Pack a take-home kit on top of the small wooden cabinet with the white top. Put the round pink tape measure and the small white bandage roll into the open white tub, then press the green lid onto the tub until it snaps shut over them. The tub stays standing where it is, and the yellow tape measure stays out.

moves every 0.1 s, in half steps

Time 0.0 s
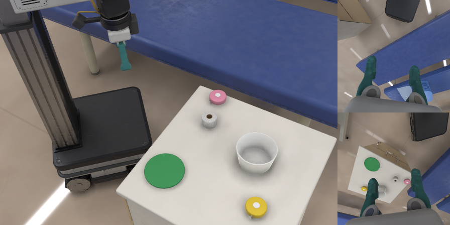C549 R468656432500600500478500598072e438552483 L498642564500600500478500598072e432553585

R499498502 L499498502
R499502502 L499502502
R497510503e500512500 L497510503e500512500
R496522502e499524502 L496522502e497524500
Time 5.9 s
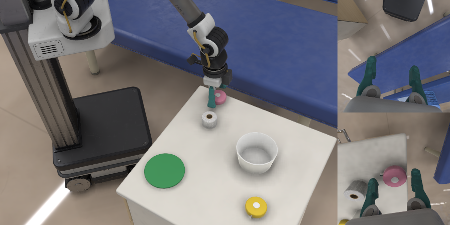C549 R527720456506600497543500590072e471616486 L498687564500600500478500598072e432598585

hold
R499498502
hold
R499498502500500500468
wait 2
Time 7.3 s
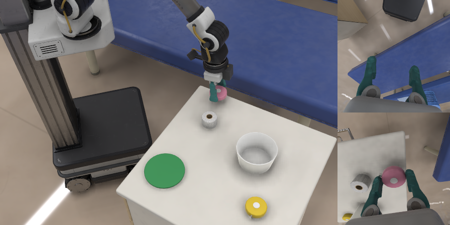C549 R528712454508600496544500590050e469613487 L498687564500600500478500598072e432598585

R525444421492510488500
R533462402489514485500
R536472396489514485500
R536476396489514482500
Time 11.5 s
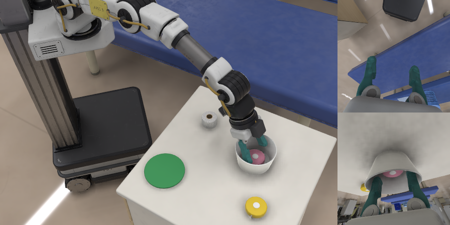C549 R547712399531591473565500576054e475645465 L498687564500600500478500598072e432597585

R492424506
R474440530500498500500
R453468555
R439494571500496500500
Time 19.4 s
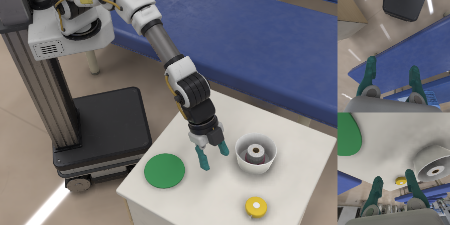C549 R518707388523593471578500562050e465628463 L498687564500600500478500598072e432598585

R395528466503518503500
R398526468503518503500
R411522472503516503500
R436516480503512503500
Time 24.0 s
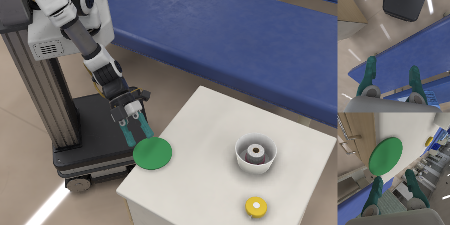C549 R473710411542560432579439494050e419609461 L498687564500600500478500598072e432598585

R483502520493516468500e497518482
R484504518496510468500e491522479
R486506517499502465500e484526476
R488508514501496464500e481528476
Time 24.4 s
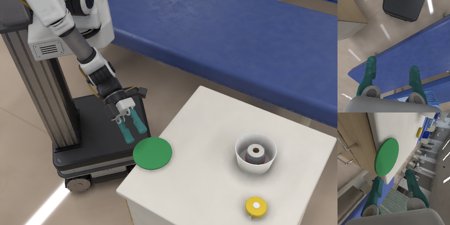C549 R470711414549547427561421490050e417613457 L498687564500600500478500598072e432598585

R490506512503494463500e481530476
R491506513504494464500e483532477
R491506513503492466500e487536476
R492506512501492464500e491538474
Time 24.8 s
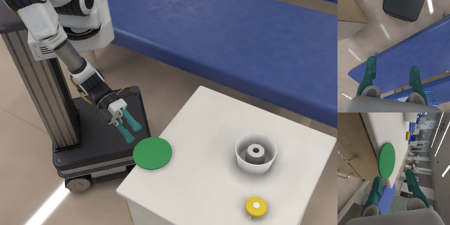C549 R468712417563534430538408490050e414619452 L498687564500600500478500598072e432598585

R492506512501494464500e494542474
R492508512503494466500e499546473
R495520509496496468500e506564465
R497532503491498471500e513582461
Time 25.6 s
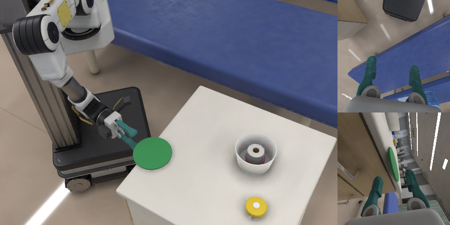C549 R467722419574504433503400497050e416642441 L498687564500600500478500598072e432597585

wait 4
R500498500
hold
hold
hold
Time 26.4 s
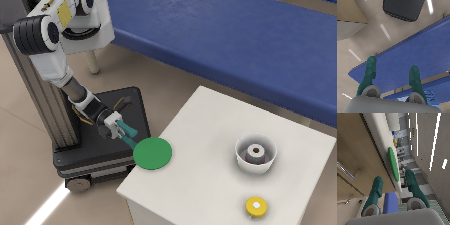C549 R467722419574504433503400497050e417642441 L498687564500600500478500598072e432598585

R508498494500500500474
R516498487
R519498484
R516498485
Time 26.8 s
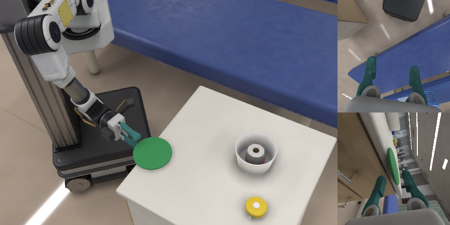C549 R470722416574504433503400497024e418642441 L498687564500600500478500598072e432598585

R511498491
hold
hold
hold
hold
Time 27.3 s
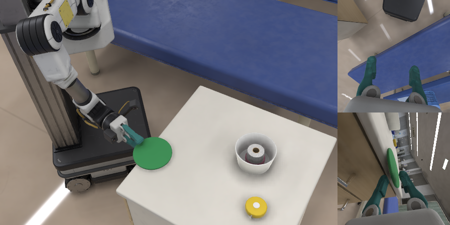C549 R472722415574504433503400497024e419642441 L498687564500600500478500598072e432597585

R499498502498500499477
hold
hold
hold
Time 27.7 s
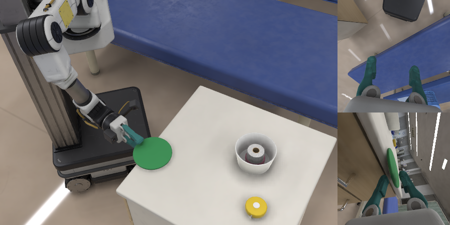C549 R472722415574503433502400498022e419643441 L498687564500600500478500598072e432597585

hold
hold
hold
hold
R499494502
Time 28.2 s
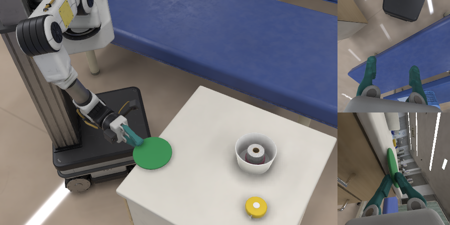C549 R472722415574503433502400498005e419643441 L498687564500600500478500598072e432597585

R499482502
R502464501
R511444499
R525432498500498500500
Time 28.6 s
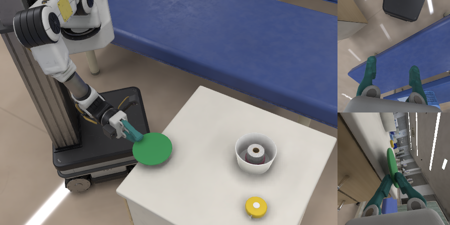C549 R473715415574504433503400497005e419636443 L498687564500600501478500598072e432598585

R549440498
R570458494
R584472491
R589478492
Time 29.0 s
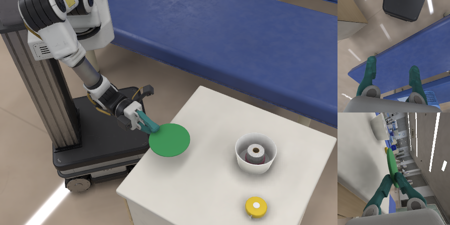C549 R487705413575504434503400498005e425628446 L498687564500600500478500598072e432598585

R589480494
R589480494
R587486493
R587492493
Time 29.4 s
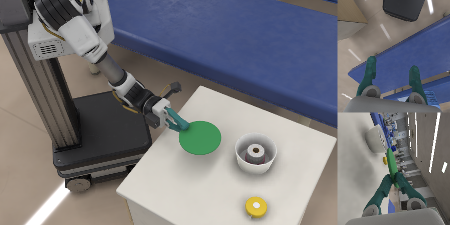C549 R506702411575503434503400498005e434628447 L498687564500600500478500598072e432597585

R587498493500498500500e539526497
R590500493e541530498
R587502493
R585502493
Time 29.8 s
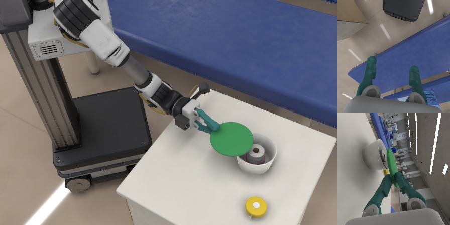C549 R526702409575503434502400498005e444634447 L498687564500600500478500598072e432598585

R565502495
R541502498
R518500500
hold
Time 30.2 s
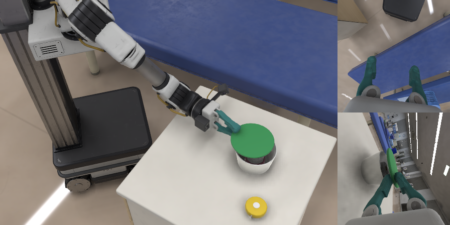C549 R537703408575504434503400498005e450638448 L498687564500600500478500598072e432598585

hold
hold
hold
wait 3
R496510502
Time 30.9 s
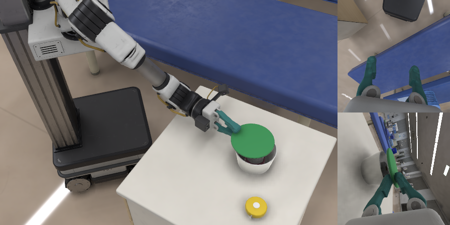C549 R537703408575504434503400498005e450638448 L498687564500600500478500598072e432598585

R496522502
R496522502
R497514503
R497506503
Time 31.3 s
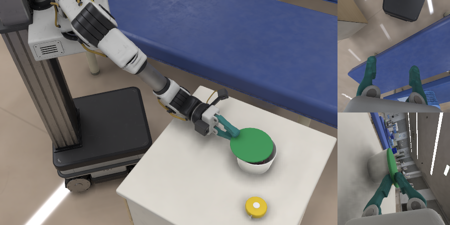C549 R536708408575504434503400498005e451642447 L498687564500600500478500598072e432598585

hold
hold
R499498502500500500518
hold
hold
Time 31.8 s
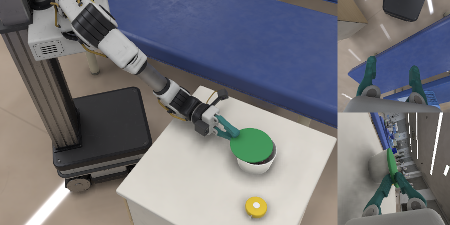C549 R536708408575503434503400498010e451642447 L498687564500600500478500598072e432598585

hold
hold
hold
R496496502
R488496508
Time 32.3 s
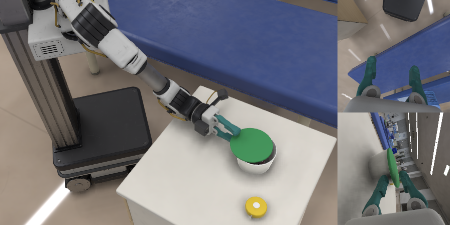C549 R536708409575504434503400498024e451642447 L498687564500600500478500598072e432598585

R481494516502500501500
R481488516505500507500
R485484511509500511500
R492482503514500515500
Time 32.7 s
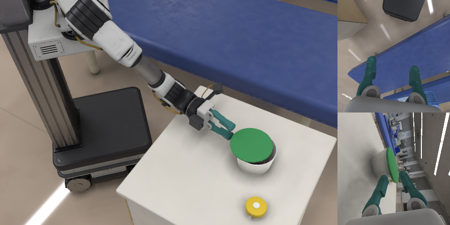C549 R533706411575511435509401492024e448637448 L498687564500600500478500598072e432598585

R497480500516500519500
R500482500513500516500
R499488502509500511500
R499492502
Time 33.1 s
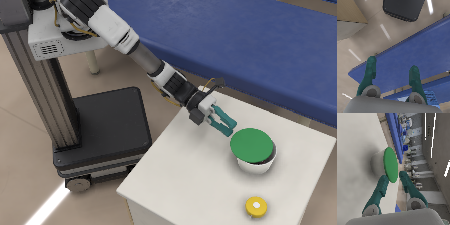C549 R533703411573524436518403484024e447629451 L498687564500600500478500598072e432598585

hold
hold
hold
R501498493
R503498487
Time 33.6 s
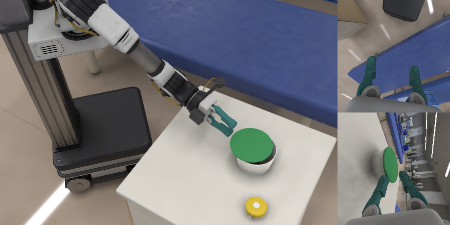C549 R533703410573524436518403484024e447629451 L498687564500600500478500598072e432598585

R506498487
R509496489
R509496492
R509498492
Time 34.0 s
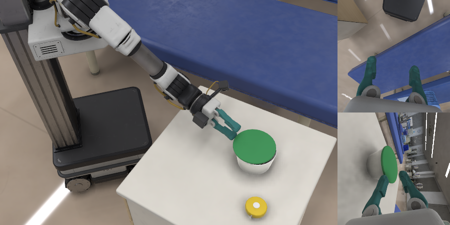C549 R535703408573524436518403484024e448630451 L498687564500600500478500598072e432598585

R505498497
hold
hold
hold
hold
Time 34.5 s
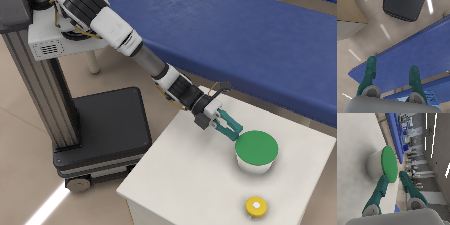C549 R536703407573524436518403484024e448631450 L498687564500600500478500598072e432598585

R498486506505500504500
R499476510508500509500
R508472499511500515500
R521474484513500516500
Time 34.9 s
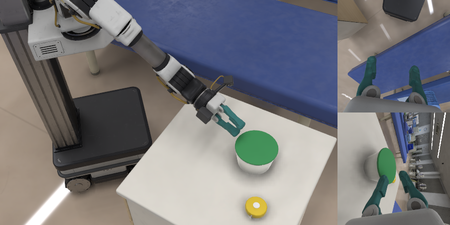C549 R538699407571534438526406478024e448625453 L498687564500600500478500598072e432598585

R537484466515500516500
R549494458514500515500
R545502462
R533506473
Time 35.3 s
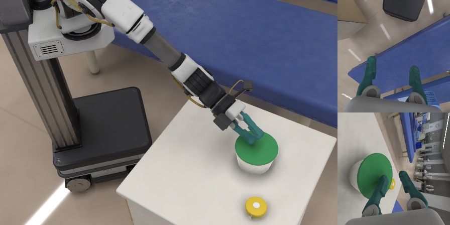C549 R548699398568544441533410471024e455627456 L498687564500600500478500598072e432598585

R515512486
R501514496
R497514500
R497512503
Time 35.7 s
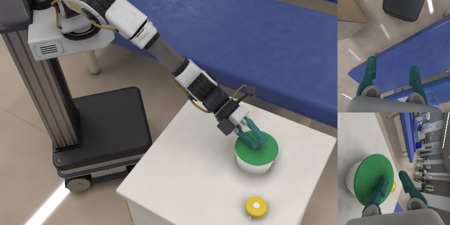C549 R549701397568543441533410472023e457631455 L498687564500600500478500598072e432598585

R499516502
R499520502502500501500
hold
hold
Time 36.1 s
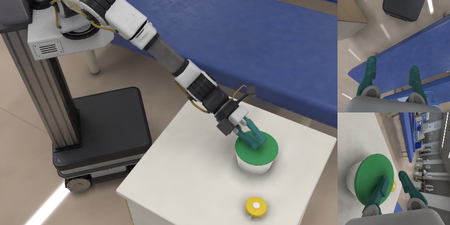C549 R549702397568543440532410472022e458632455 L498687564500600500478500598072e432598585

R499508502
R499498502
R499488502
R495480506
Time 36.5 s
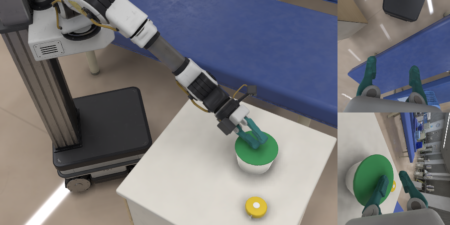C549 R549700397568544441533410471024e457631456 L498687564500600501478499598072e432598585

R475476523497500497500
R453482539495500493500
R441492547491500489500
R441500547488500487500
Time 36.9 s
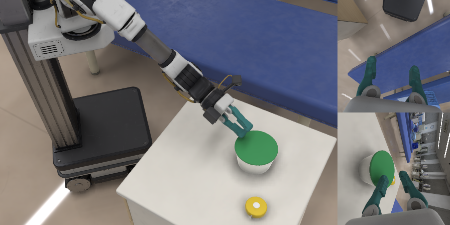C549 R539698406570538439529407476024e450624455 L498687564500600500478500598072e432598585

R460514534489500485500
R480524517489500485500e489536472
R495526506489500488500
R501516498492500491500
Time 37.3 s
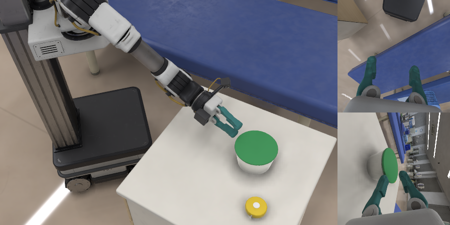C549 R536703409573526437520404483024e447629451 L498687564500600500478500598072e432598585

R505506494
R508500494
R504498495
hold
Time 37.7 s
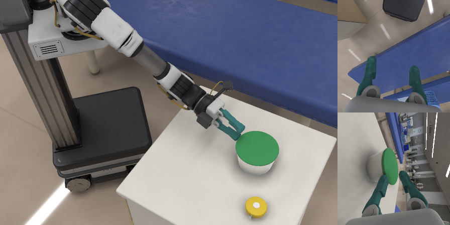C549 R538703407573525436519403484024e448631450 L498687564500600500478500598072e432598585

hold
hold
R487490512498500499536
R474480525
R457460535
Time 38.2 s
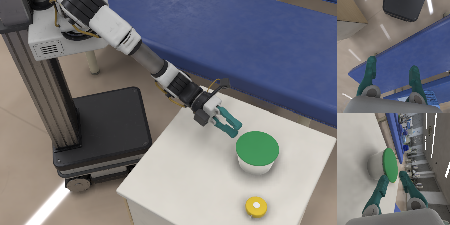C549 R535702410573524436518403484024e447629451 L498687564500600500478499598072e432598585

R447442544
R444428547500500500500
R450428544
R463442534
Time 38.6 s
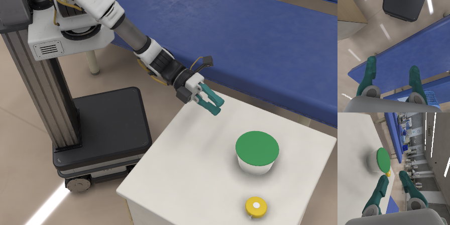C549 R524688419573525436519403484025e438613459 L498687564500600500478499598072e432598585

R475460523
R485480511
R495492503
hold
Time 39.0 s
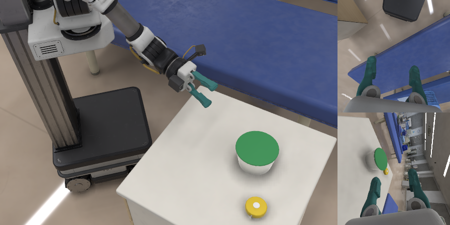C549 R521683422573525436519403484060e436608464 L498687564500600500478500598072e432598585

hold
hold
hold
hold
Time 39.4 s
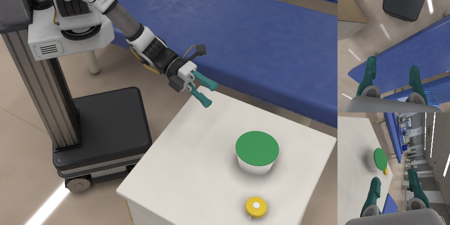C549 R521683422573524436519403484060e436608464 L498687564500600500478500598072e432598585

hold
hold
hold
hold
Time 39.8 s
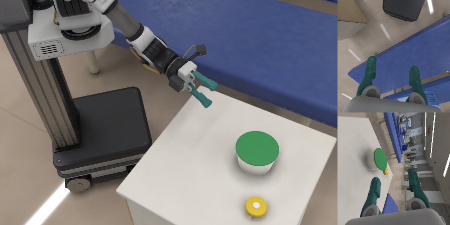C549 R521683422573524436519403484060e436608464 L498687564500600500478500598072e432598585

done
